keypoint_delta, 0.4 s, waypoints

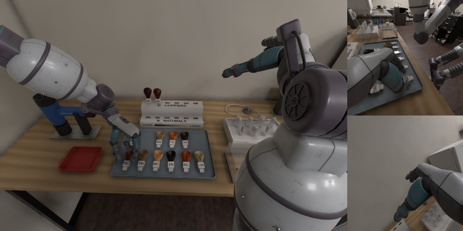R 195 138 401, -36 39 84, 80 -33 50, 119, tips 21 -14 152, 30 130 154, 6 130 155. L -184 502 359, -7 84 -54, -100 -2 9, 18, tips 22 -31 153, 22 -85 155, 8 -54 93. Camera 540, 0 63 77, 100 0 0

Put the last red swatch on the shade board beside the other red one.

R500500500t500500500 L500512500495499501504499500t500500500i500500500m500500501
